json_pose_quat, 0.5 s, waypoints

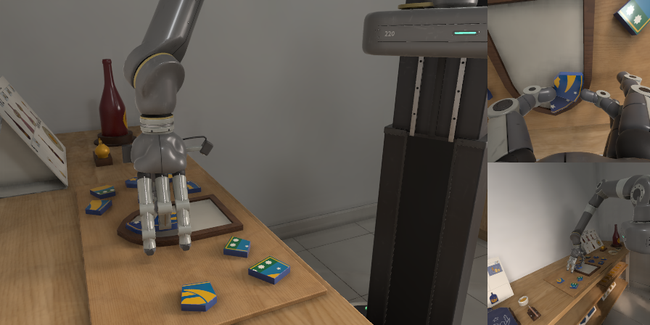R 500 -308 44, 3 1 -100, 52 85 3, 41, tips 0 -34 158, 30 95 176, 0 30 161, -30 95 176. Camera 904 282 387, -70 -64 -31, -68 74 -1
{"arm": {"position": [0.500, -0.308, 0.044], "rotation": [0.016, 0.272, 0.962, 0.009], "gripper": 0.041, "thumb": [0.000, -0.034, 0.158], "index": [0.030, 0.095, 0.176], "middle": [0.000, 0.030, 0.161], "ring": [-0.030, 0.095, 0.176]}}

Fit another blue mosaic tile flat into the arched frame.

{"arm": {"position": [0.501, -0.306, 0.041], "rotation": [0.040, 0.272, 0.961, 0.003], "gripper": 0.026, "thumb": [0.000, -0.028, 0.156], "middle": [0.000, 0.019, 0.157], "ring": [-0.030, 0.096, 0.176]}}
